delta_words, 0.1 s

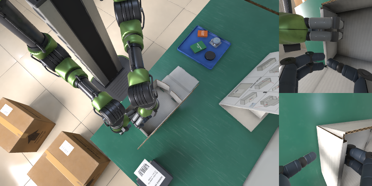R -117 814 128, 40 89 21, 60 -42 68, 36, tips 0 -27 129, 12 26 130, -12 26 130. L -67 730 105, -31 84 -44, 71 51 48, 4, tips 0 11 129, 12 -10 130, -12 -9 130. Base. Camera 846, -10 94 32, 99 11 0

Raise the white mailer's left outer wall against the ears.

R right 4 up 23 tipnear 1 cw 2 tipleft 2 open 1t500500500i500500500m500499500 L right 33 up 6 away 43 tipnear 2 ccw 11 open 25t500516500i500484500m500484500 B500500500
